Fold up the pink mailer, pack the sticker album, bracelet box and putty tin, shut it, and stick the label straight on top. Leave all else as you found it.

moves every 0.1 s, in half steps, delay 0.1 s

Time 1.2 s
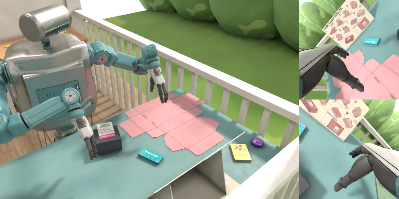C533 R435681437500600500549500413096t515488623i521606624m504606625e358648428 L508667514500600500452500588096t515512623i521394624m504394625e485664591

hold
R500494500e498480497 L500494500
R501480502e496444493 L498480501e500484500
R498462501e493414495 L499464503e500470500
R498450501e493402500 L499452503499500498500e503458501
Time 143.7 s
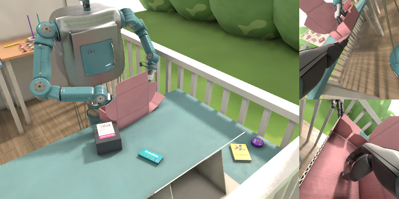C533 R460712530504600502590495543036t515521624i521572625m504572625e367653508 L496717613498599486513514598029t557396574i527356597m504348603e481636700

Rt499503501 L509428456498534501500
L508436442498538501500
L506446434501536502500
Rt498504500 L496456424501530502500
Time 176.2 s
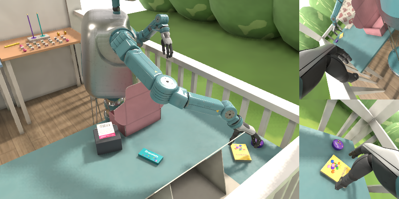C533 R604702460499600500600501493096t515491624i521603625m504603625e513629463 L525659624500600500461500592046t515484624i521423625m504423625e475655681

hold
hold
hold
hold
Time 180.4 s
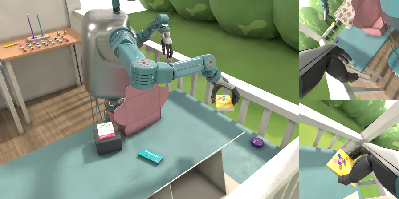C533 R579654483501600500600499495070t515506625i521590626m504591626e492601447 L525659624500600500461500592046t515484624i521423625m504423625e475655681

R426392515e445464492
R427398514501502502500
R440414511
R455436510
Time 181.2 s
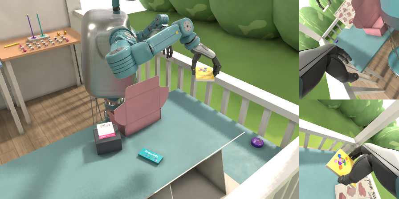C533 R557622487501600500600499493070t515506625i521590626m504591626e476590445 L525659624500600500461500592046t515484624i521423625m504423625e474654681

hold
B499501495
B497502487
B494503479
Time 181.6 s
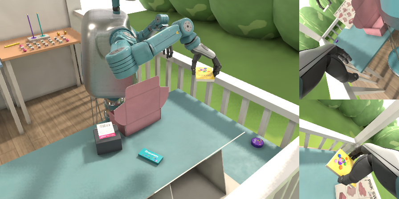C533 R556622487500600501600500493070t515506625i521590626m504591626e475590445 L525659624500600500462500592046t515484624i521423625m504423625e475654681

B492504471
B490506462
B488507454
B487508448
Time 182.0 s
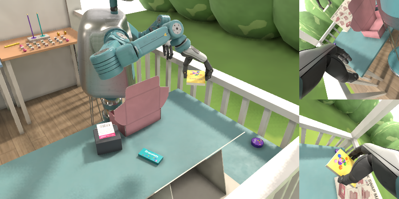C533 R545622478500600501599500484070t515506625i521590626m504591626e460590443 L526659617500600500470500595046t515484624i521423625m504423625e481654679

B485509442
B484510436
B483511431
B482512427
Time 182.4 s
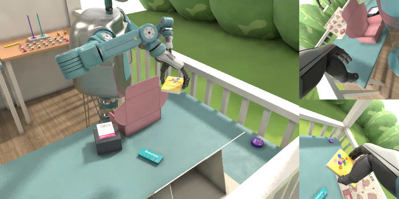C533 R518622464500600501594500466070t515506625i521590626m504591626e429590445 L525659604500600500488500599046t515484624i521423625m504423625e491654673

B481512424
B480512423
B480512422
B480513421
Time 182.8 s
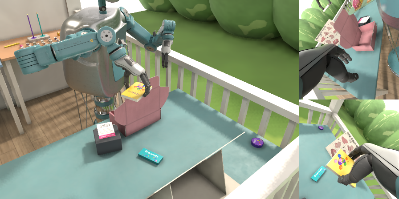C533 R481622453501600500584500445070t515506625i521590626m504591626e389590455 L520659587500600500511500599046t515484624i521423625m504423625e504654662

B480513421
B481512423
B482512426
B483511430
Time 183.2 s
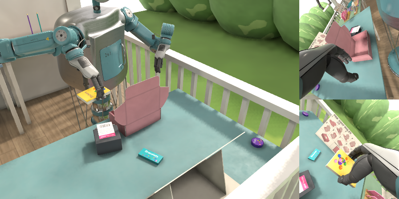C533 R440622451501600500568500426070t515506625i521590626m504591626e352590476 L511659572500600500535500594046t515484624i521423625m504423625e514654648

B483510435
B485509440
B486509446
B488507453
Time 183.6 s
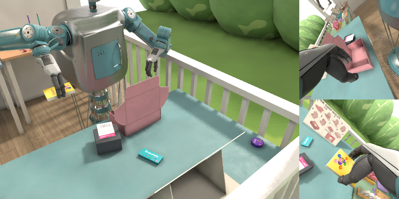C533 R407622457501600500551500414070t515506625i521590626m504591626e325590499 L501659561500600500554500584046t515484624i521423625m504423625e519654635

B490506460
B492505467
B494504476
B496502485
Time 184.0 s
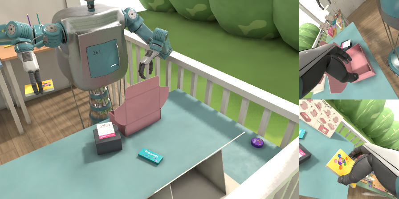C533 R387622464501600500540500408070t515506625i521590626m504591626e311590517 L493659555500600500564500577046t515484624i521423625m504423625e521654626

B498501493
Rt502518499i499488500m501493499
hold
hold
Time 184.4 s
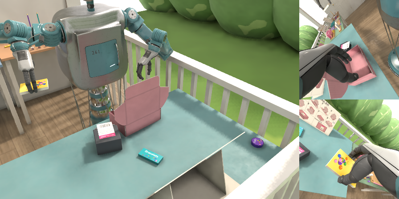C533 R382622466501600500537500407070t515506625i521590626m504591625e309590521 L492659554500600500567500575046t515484624i521423625m504423625e521654624

hold
R517524509500486500500
R535552517500472500500
R554580527500458500500
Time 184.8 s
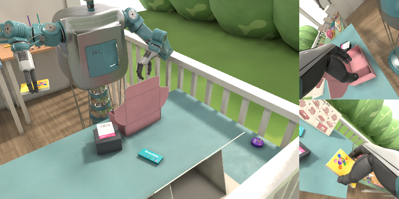C533 R384624467500600500541500409070t516505625i521590626m505590625e309590521 L492659554500600500567500575046t515484624i521423625m504423625e521654624

R566598531500448500500
R571606535500444500500
R572606537500442500500
R575606538499442498500t500519499
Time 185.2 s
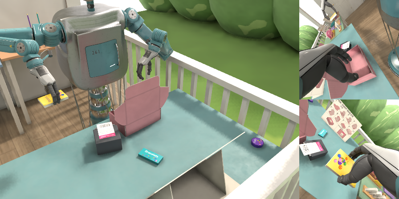C533 R397644473500600500570500429070t516505625i521590626m505590625e311593516 L492659554500600500567500575046t515484624i521423625m504423625e521654624

R575604538499442498500
R573594548500444500500
R578582559500448500500
R581566573500452500500
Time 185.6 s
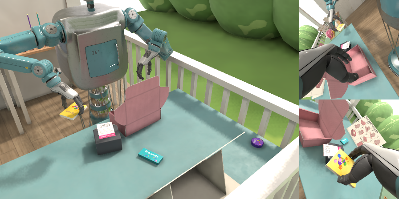C533 R413666482500600500593500464070t516506625i521590626m505590625e320605505 L492659554500600500567500575046t515484624i521423625m504423625e521654624

R582554582500454500500
R584544586499456498500e575568466
R586538587499456498500e589566470
R594528580500456500500e604564473
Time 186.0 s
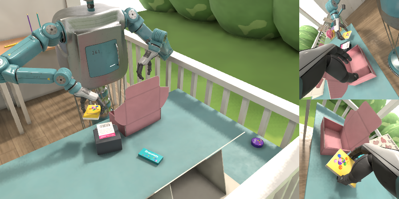C533 R430679499500600500600500499070t516506625i521590626m505590625e335622496 L492659554500600500567500575046t515484624i521423625m504423625e521654624

R600522574502456499500e616558477
R607514566502454499500
R612508558500454500500
R610506555500456500500t499518499
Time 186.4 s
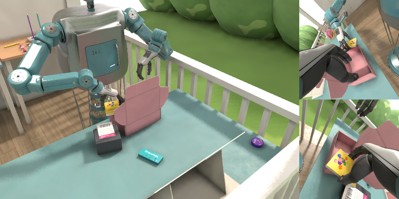C533 R452684515500600500595500532070t516506625i521590626m505590625e360634491 L492659554500600500567500575046t515484624i521423625m504423625e521655624

R600512551499458498500
R574536536499470498500
R547562522499482498500
R521580509502492499500
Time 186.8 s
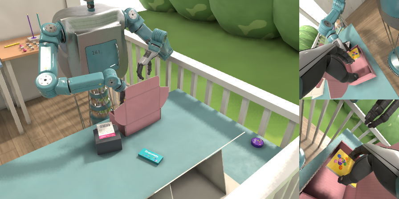C533 R473688525499600500581501559070t514506624i521590626m505591625e385639493 L492659554500600500567500575046t515484624i521423625m504423625e521655624

R507586500
R501574497
R499554498
R498540501
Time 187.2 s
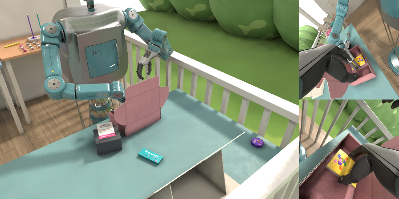C533 R476705526499600501579500562070t514506624i521590626m505591625e389646499 L492659554500600500567500575046t515484624i521423625m504423625e521655624

R500530500
R500518500
R500506500499500498500t502518499m500493500
hold
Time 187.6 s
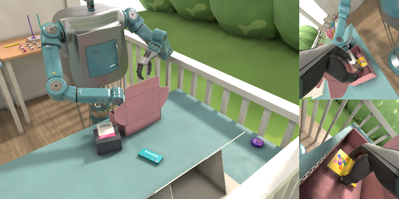C533 R476712526500600501579500561070t514506624i521590626m505591625e389649501 L492659554500600500567500575046t515484624i521423625m504423625e521655624

hold
Rt500509500i500494500m500497500 L507502505500496500500
Rt499500500i500499500m501500500 L517506509500490500500
Rt499499500i500501500m500501500 L527508515500486500500
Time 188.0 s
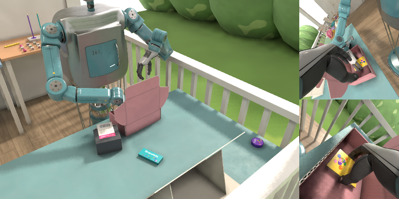C533 R476712526500600500579500561070t515505624i521590626m504591625e389649501 L492659554500600500566500575046t515484624i521423625m504423625e522655625

R500498500t500499500i500502500m500502500 L533510518500482500500
R500486500t500499500i500502500m500502500 L536510519500480500500
R500470500t500498500i500503500m500503500e500482488 L534510520500480500500
R500444500t500490500i500508500m500508500 L534510520500480500500
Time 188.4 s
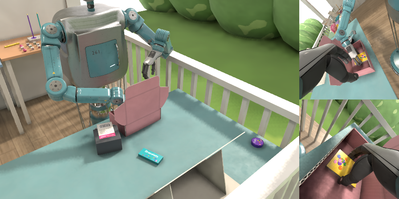C533 R476711526500600500579500561074t515503624i521592626m505593625e389649501 L499661558500600500556500583046t515484624i521423625m504423625e522655633

R498420501 L536512519500480500500
R495406499 L535512517500480500500
R486406496501504502500 L536510519502480499500
R460430482501516502500 L534510520501480497500
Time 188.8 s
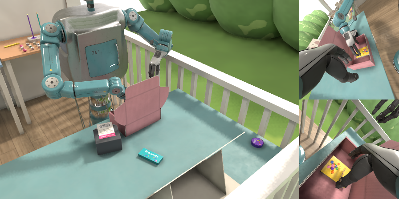C533 R475695526501600500579500561092t515493624i521600626m505600625e388642496 L507663562499600500542500591046t515484624i521423625m504423625e522654642

R430458466500528500500 L534510520499480498500e491502533
R407480454500538500500 L533510518500480500500
R394490448501544502500 L536510519500480500500
R391492442501546502500 L540512521500478500500
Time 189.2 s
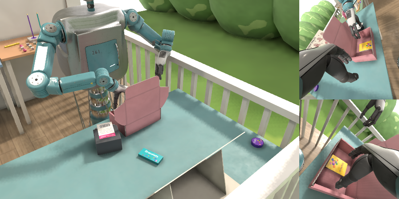C533 R462684520501600500589500545092t515493624i521600626m505600625e371637491 L514666566500600500528500596046t515484624i521423625m504423625e520654649

R395490440500544500500 L544514525500476500500
R401484435500544500500 L550514527502474499500
R404476426501544502500 L550514527502472499500
R410466415501544502500 L543514524502474499500
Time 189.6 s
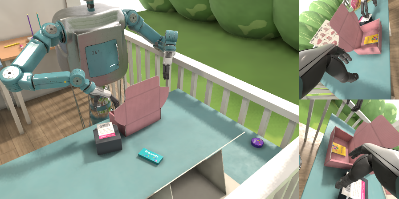C533 R439682507501600500599499513092t515493624i521600626m505600625e344629494 L524668571500600500511500599046t515484624i521423625m504423625e518653657

R413460409500542500500 L535512517499480498500
R420460412500540500500 L523506512499488498500
R430466422501536502500 L514504508500492500500
R459480452501522502500
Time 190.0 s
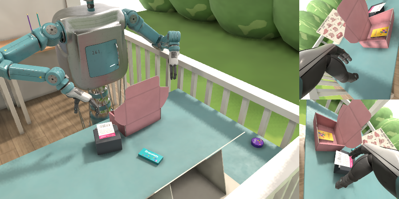C533 R420673488501600500598499481092t515493624i521600626m505600625e325613501 L531671575500600500496500600046t515484624i521423625m504423625e516653662

R486494483
hold
hold
hold
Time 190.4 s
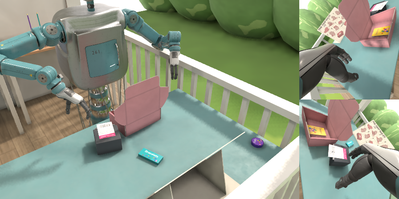C533 R415671482500600501596500472092t515493624i521600626m505600625e322609503 L532671575500600500494500600046t515484624i521423625m504423625e516653662

hold
R501500502
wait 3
B503499503
B513495511
R502502499 B526489521
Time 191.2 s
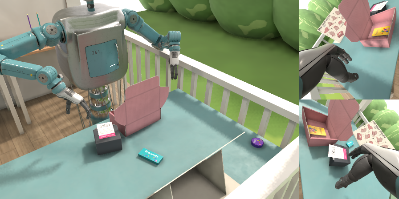C533 R415671482500600500596500472092t515493624i521600626m505600625e323609502 L532671576500600500494500600046t515484624i521423625m504423625e516653662

R503504494500500500500 B539484531
B548481538
B552480542
B552480542
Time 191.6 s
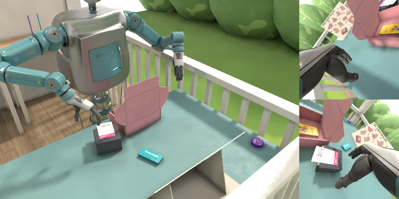C533 R432671466500600500598500481092t515493624i521600626m505600625e338609479 L540671570500600500485500599046t515484624i521423625m504423625e516653655

B549481539
B542483534
B531487526
B518493516
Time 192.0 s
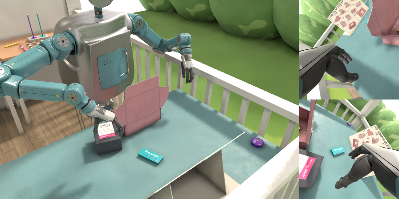C533 R457671447500600500600500493092t515493624i521600626m505600625e362609448 L551671563500600500473500596046t515484624i521423625m504423625e517653645

B506498505
hold
hold
hold
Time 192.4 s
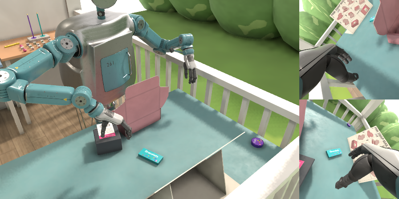C533 R462671444500600500600500496092t515493624i521600626m505600625e367609442 L554671563500600500470500596046t515484624i521423625m504423625e517653643

hold
hold
hold
R519508505500484500500t501504500i500496500m500496500
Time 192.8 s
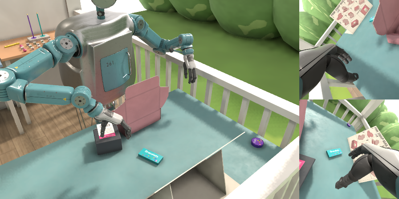C533 R462671444500600500600500495092t515493624i521600626m505600625e367609442 L554671563500600500470500596046t515484624i521423625m504423625e517653643

R538518510500468500500t501510500i500491500m500491500
R559526515500452500500t500504501i500498500m500499500
R572530521500440500500t500517501i500490501m500494500
R578532524500434500500t500502500i500497500
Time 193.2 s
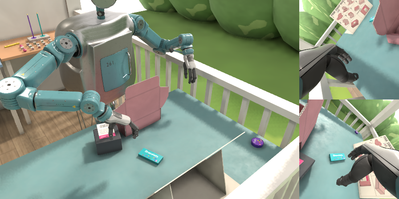C533 R472675447500600500597500523080t515500625i521595626m505596625e375616440 L554671563500600500470500596046t515484624i521423625m504423625e517653643

R580534523498432501500t500499499i500498499
R580540523497432499500t500497499i500500499m499497500
R576544524499436498500t500509500i500495500m500496500
R562548520499446498500t501527498i500484500m500490499
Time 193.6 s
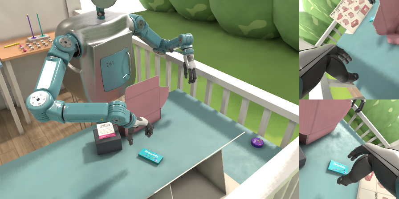C533 R489683452500600500574500567071t515504625i521590625m504590625e399630438 L554671563500600500470500596046t515484624i521423625m504423625e517653643

R547554514500460500500t500498500i500499500m500499500
R527564507498476501500t500491499i500505499m500503500
R513570502497490499500i500509500
R503566501i500504500
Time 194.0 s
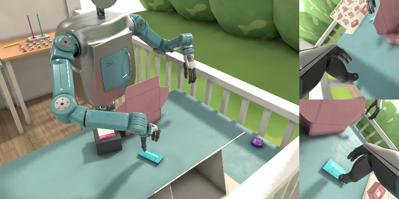C533 R497696455499600500555500584064t515508625i521587625m504588625e418637443 L554671563500600500470500596046t515484624i521423625m504423625e517653643

R500552500499500498500t500498500e509514511
R500530500e505504504
Re502500499
hold
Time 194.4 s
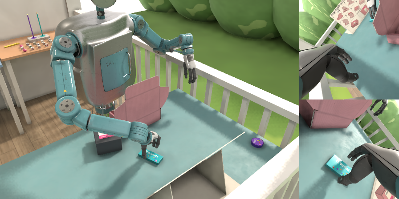C533 R498705455500600500554500584070t515505624i521589626m504589625e420640445 L554671563500600500470500596046t515484624i521423625m504423625e517653643

hold
hold
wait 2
R497500499
hold
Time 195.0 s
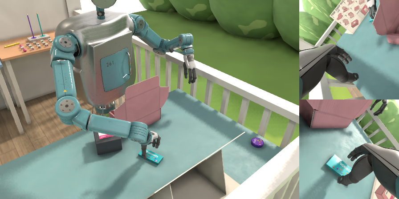C533 R498705455500600500554500584070t515505624i521589626m504589625e420640445 L554671563500600500470500596046t515484624i521423625m504423625e517653643

hold
hold
R501514502500496500500t500506500i500495500m500494500
R501528502500494500500t500511500i500489500m500489500
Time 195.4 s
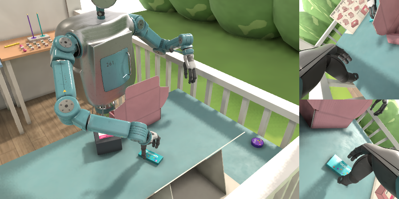C533 R497705455500600500554500584069t515505624i521589626m504589625e420640445 L554671563500600500470500596046t515484624i521423625m504423625e517653643

R501534502501494502500t500512500i500489500m500488500
R503532501500494500500t500511500i500489500m500488500
R502520499t500510500i500488500m500489500
Rt500498500i500499500m499500500
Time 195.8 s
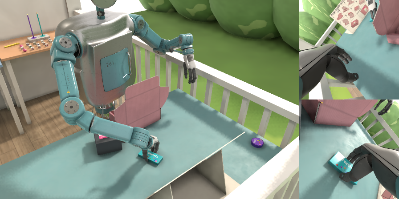C533 R498712455500600500550500587045t515516625i521576626m504575625e423643448 L554671563500600500470500596046t515484624i521423625m504423625e517653643

Rt500506499i500497499m500500499
Rt501514497i500494498m500498498
Rt501519497i500489498m500495499
R500498500t501517497m500494499
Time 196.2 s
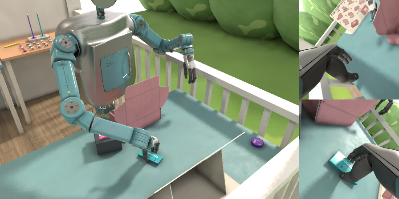C533 R498712455500600500550500587043t516517624i521576625m504575625e423643448 L554671563500600500470500596046t515484624i521423625m504423625e517653643

R500478500t501518497i499487498m500492499
R500454500
R500434500
R498426501
